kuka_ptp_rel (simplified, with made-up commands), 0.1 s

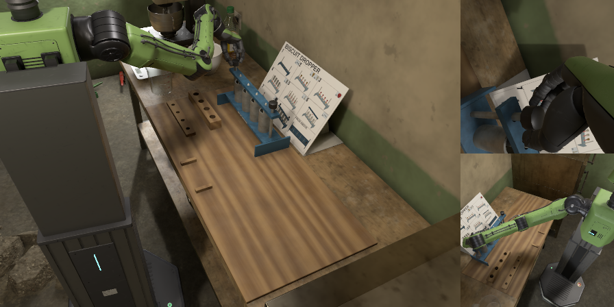R joints 31 46 69 -97 27, 449 -620 225, -47 -14 -87, 47 -88 -11, 32, tips 15 23 124, 24 70 126, 6 70 125, -10 40 66. Torso joints 887. Base. Camera -906 -228 969, 72 -20 -66, -26 -96 0

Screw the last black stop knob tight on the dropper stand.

PTP_REL {A1 -0.25, A2 -0.11, A3 0.45, A4 0.43, A5 -2.04}
GRIP(25.3)
SET_thumb({thumb_x 0.1, thumb_y 2.0, thumb_z 0.0})
SET_index({index_x -0.5, index_y 2.9, index_z 0.1})
SET_middle({middle_x 0.0, middle_y -2.3, middle_z 0.0})
